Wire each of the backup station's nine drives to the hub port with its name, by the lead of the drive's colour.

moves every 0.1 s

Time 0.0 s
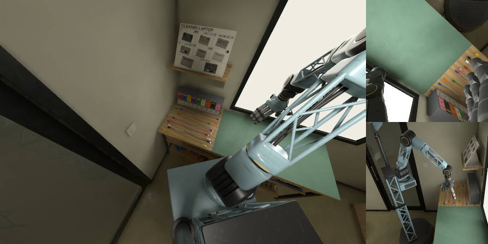C554 R650671385500600500402500480152t500408676i530590678m500590678r470590678e604522316

hold
Ri500503499r500503499
Ri500513494r500513494
Ri500520490r500520490
Ri500528483r500528483
Ri500522485r500522485
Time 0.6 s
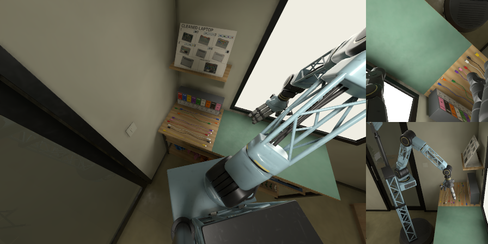C554 R650671385500600500402500480152t500407676i530615665m500590678r470615665e604522316

Ri500512491r500512491
Ri500506495r500506495
Ri500503497r500503497
hold
R503497495500504500500t500504500i500502498m500497500r500502498
R508494487501510500500t500507500m500493500
R516488475502518500500t500510500m500490500
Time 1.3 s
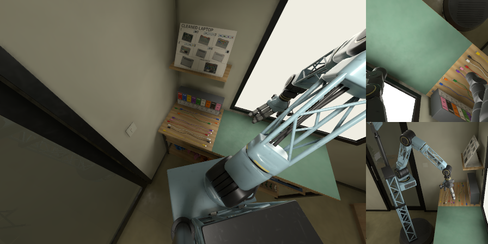C554 R651670383500600500401500486152t500411676i530621660m500587679r470621660e603521314

R523482464502526500500t500510500m500490500
R528478457502532500500t500510499m500490499
R529478455502534500500t500508499m500490499
R529478454502535500500t500507499m500489499
R530478454502535499500t500506500m500489500
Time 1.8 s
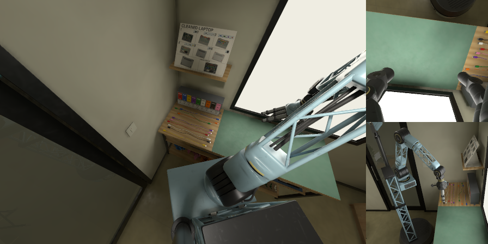C554 R665660362501600504408500539122t500425676i530622660m500570678r470622660e597515303

R530478455502534499500t500507500m500489500
R530478455501534498500t500507500m500489500
R530478455501534498500t500508500m500489500
R529477455501534498500t500509500m500489500
R528479456501532498500t500509500m500488498
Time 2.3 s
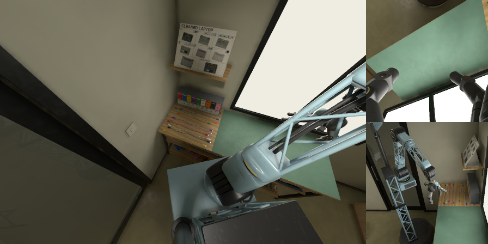C554 R680649339507600505447500585096t500434676i530622660m500553678r470622660e591511296

R526480459500530498500t500509500m500488493
R521485468500524498500t500509500m500488488
R514489479500517499500t500509500m500489485
R507495488499509499500t500509500m500490489
Rt500510496m500491494
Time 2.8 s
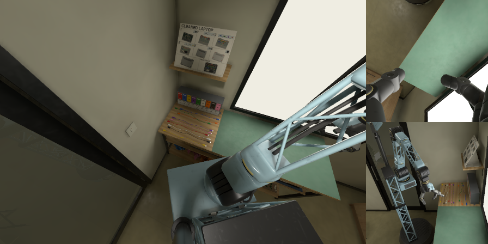C554 R689642325510599502482500598064t500447676i530622660m500534662r470622660e589510294

Rt500511491m500490498
R500500501t500511486m500490499
Rt500510485m500489500
Rt500510489m500495500
Rt500509494m500495500 B500500504
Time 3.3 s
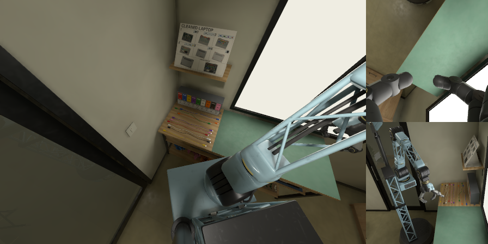C554 R689642325511599501482501598033t500464659i530622660m500520660r470622660e589510294

Rt500507499 B500500511
Rt500506501 B500500520
Rt500506501 B500500528
Rt500506500 B500500535
R499500501t500506500 B501500543
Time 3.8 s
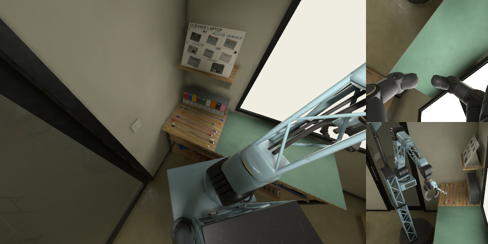C554 R689642325511599501482500598021t500473658i530622660m500517660r470622660e589510294

Rt500505500 B501500550
Rt500505500 B500500557
Rt500501499m500498499 B500500562
Rt500504497i500499500m500492496r500499500 B500500568
Rt500502500i500503497m500500501r500503497 B501500572
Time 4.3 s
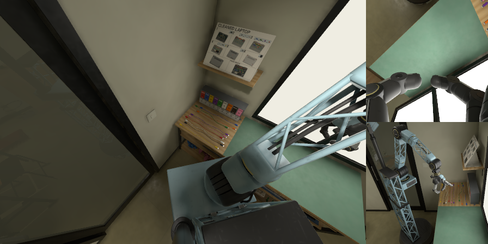C554 R689642325511599501482500598013t500479657i530621660m500515659r470621660e589510294

R499499502t500503499i500502498m500497499r500502498 B501500577
Rt500501501i500505496m500504502r500505496 B501500580
Rt500500501i500505496m500503501r500505496 B500500582
B500500583
Ri500503497r500503497 B501500584
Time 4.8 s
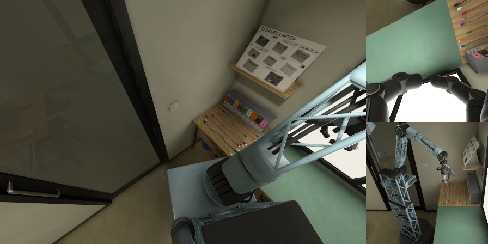C554 R689642325511599501482501598013t500480658i530623658m500516660r470623658e589509294

B501500585
B501500584
B500500582
R500500499 B501500579
B501500575
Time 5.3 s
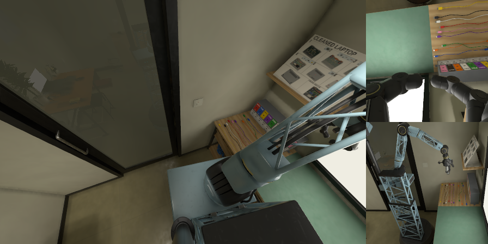C554 R689642325511599501482501598013t500480658i530624657m500517660r470624657e589510294

B501500571
B500500567
B500500561
R500500499 B500500555
B501500548
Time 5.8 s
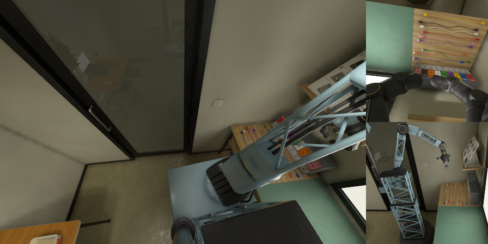C554 R689642325511599501482501598013t500480658i530624657m500517660r470624657e589510294

R500500499 B501500541
B500500534
B500500526
R501500499 B500500518
R501500499 B500500509
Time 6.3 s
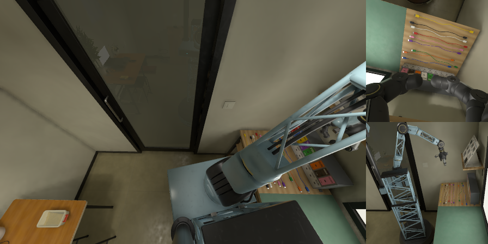C554 R689642325511599501482501598013t500480658i530624657m500517660r470624657e589510294

B504500503
B516500500
B533500499
R499500504500500500500 B547500500
R499500504 B556500500
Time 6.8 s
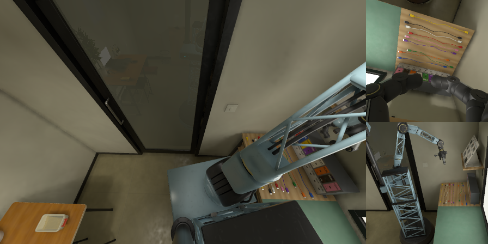C554 R689642325510599502482500598013t500480658i530624657m500517660r470624657e589510294

B560500500
B558500500
B550500500
B538500500
B522500500
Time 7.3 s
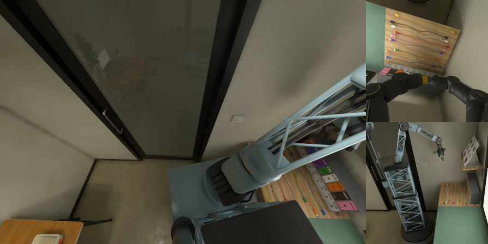C554 R689642324511599501482501598013t500480658i530624657m500517660r470624657e590510293

B508500499
B500500494
B499500487
B500500479
B500500473
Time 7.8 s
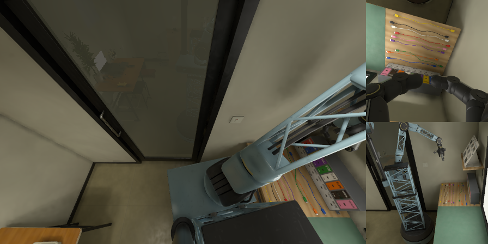C554 R689642325511599502482500598013t500480658i530624657m500517660r470624657e589510294

R500500499 B500500466
B500500459
B500500452
R500500500 B500500447
B500500441
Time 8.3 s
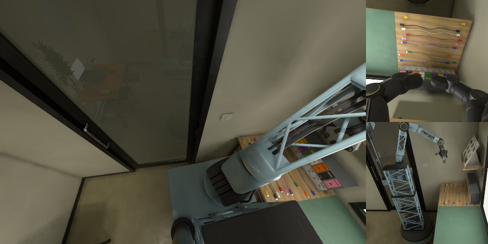C554 R689642324511599502482500598013t500480658i530624657m500517660r470624657e590510294

B501500436
B501500431
R500500500 B501500428
B500500424
B500500421
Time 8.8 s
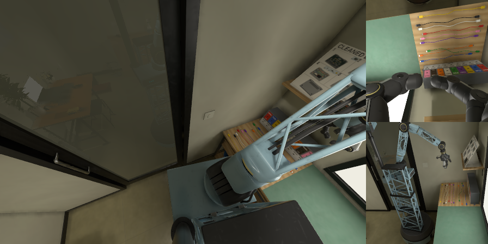C554 R689642324510599502482500598013t500480658i530624657m500517660r470624657e590510294

B500500418
B501500416
B501500415
B500500415
R500500499 B500500415
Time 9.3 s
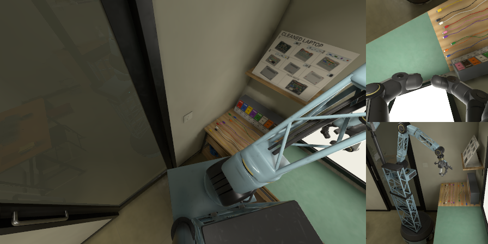C554 R689642324510599502482500598013t500480658i530624657m500517660r470624657e590510293

B500500415
R500500500500501500500 B501500415
B501500417
R500499500500500500500 B501500420
B500500423
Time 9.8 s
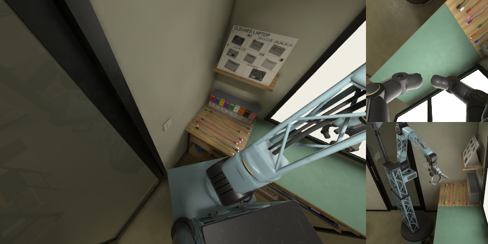C554 R690642324510599502483500599013t500480658i530624657m500517660r470624657e590510294

B500500427
R499500500 B500500431
B501500435
B501500440
B501500445
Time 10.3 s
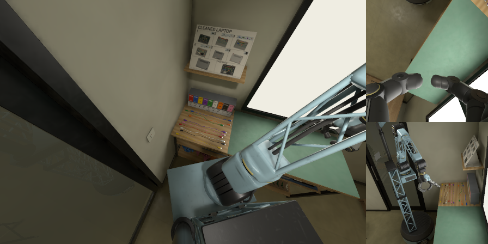C554 R689642324510599502483500599013t500480658i530624657m500517660r470624657e590510294

B500500451
B500500457
R499500501 B500500464
B500500471
B500500478
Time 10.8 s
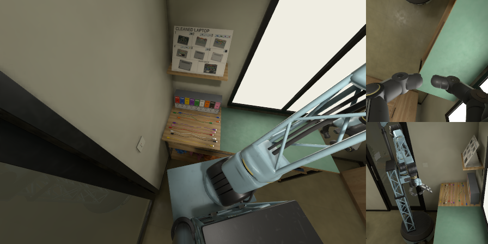C554 R689642324510599502483500599013t500480658i530624657m500517660r470624657e590510294

B500500485
R500500501 B500500492
hold
hold
hold
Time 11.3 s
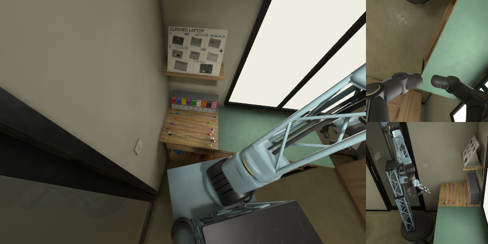C554 R689642325510599502483500599013t500480658i530624657m500517660r470624657e590510294

hold
R500501500
R500504500e500504500
R500508500e500508500
R499512500e499513500
R500515500e499516500
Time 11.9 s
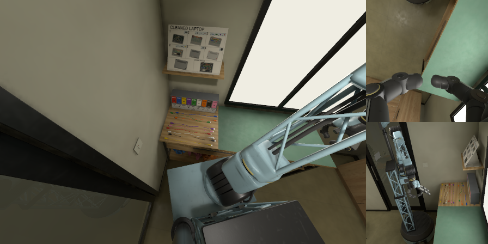C554 R689642325510599502483500599013t500480658i530624657m500517660r470624657e590509294

R500519500e500520500
R500523500e501522500
R500527500e502523500
R500527500e502523501
R499525500e501523501
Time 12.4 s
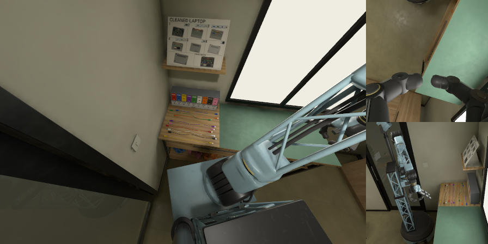C554 R689644325510599502483500599013t500480658i530624657m500517660r470624657e590509294

R499522500e499522500
R499521500e499522499
R500521500e500522500
R500523500e501522500
R500522500e500522500
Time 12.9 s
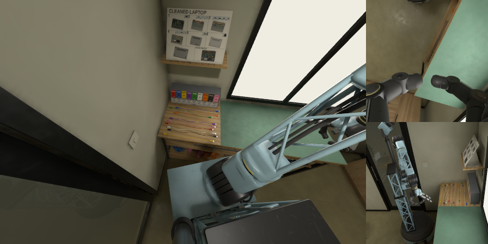C554 R689644325510599502483500599013t500480658i530624657m500517660r470624657e591509294

R500522499e500522500
R500521500e499522500
R500522500e500522500
R500522500e500522500
R500521500e500522500
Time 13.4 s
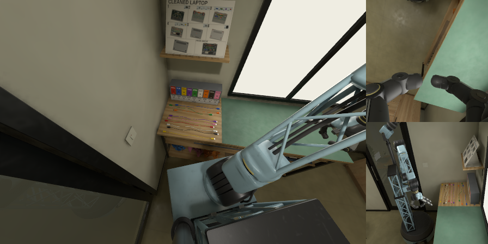C554 R689644325510599502483500599013t500480658i530624657m500517660r470624657e591509294

R499520500e499522500
R499522500e500522500
R500522500e500522500
R500522500e500522500
R500522500e500522500
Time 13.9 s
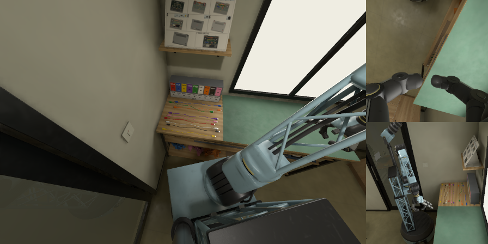C554 R689644325510599502483500599013t500480658i530624657m500517660r470624657e590509294

R499521500e500522500
R500522500e500522500
R500522500e500522500
R500521500e500522500
R500522500e500522500
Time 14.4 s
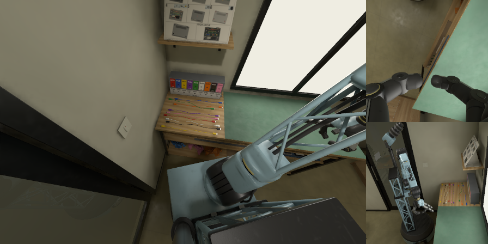C554 R689644325510599502483500599013t500480658i530624657m500517660r470624657e590509294

R500522500e500522500
R500522500e500522500
R500521500e500522499
R500522499e500522500
R500522499e500522500
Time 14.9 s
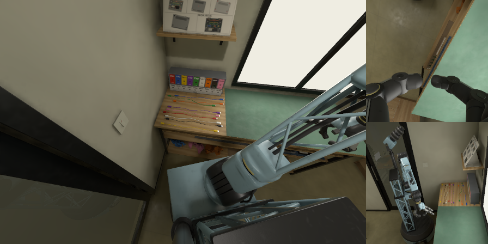C554 R689644325510599502483500599013t500480658i530624657m500517660r470624657e591509294

R500521500e499522500
R499520500e499522499
R499517500e498521499
R500514500e497519499
R500510500e498513500
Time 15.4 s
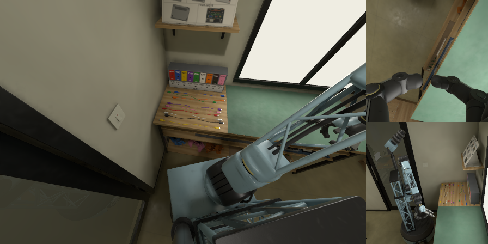C554 R689642325510599502483500599013t500480658i530624657m500517660r470624657e590509294

R500506500e500507500
hold
hold
hold
R490501506500498500500
R477501513500495500500
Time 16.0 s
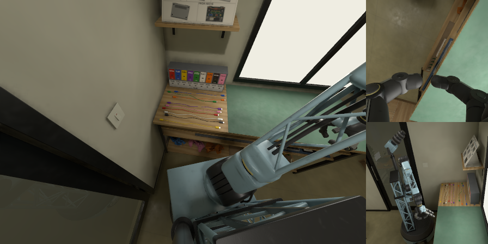C554 R687642326510599502481500598013t500480658i530624657m500517660r470624657e589509294

R459500523500491500500
R447499530500488500500
R441500534500486500500
R440500534500486500500
R440501533500486501500
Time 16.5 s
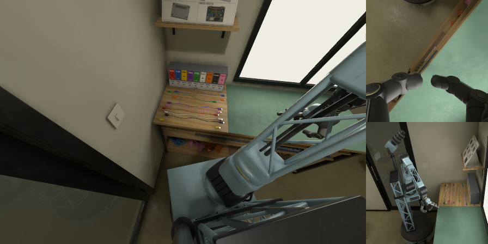C554 R660642342510599504460501592013t500480658i530624657m500517660r470624657e574505292

R440500534500486501500
R439500535500486501500
R439500534500486501500
R439501534501486501500
R441500534501486501500
